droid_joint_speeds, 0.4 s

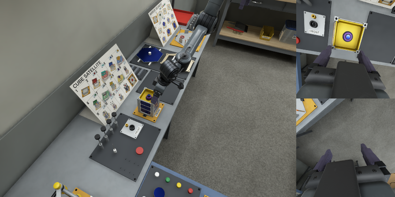R joints -18 102 -44 129 -29 -23 112, 170 -440 278, 0 0 -100, 0 -100 0, 94. L joints 8 11 107 74 -22 -80 -64, 64 702 153, 23 8 -97, 35 -94 0, 86. Torso joints 769. Base. Camera -346 1177 862, 46 -46 -76, -70 -71 0

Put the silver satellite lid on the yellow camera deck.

[0.00, 0.00, 0.00, 0.00, 0.00, 0.00, 0.00, 0.00, 0.02, -0.01, 0.01, 0.06, -0.02, -0.05, 0.00, 0.08, 0.000, 0.000, 0.000, 0.000]
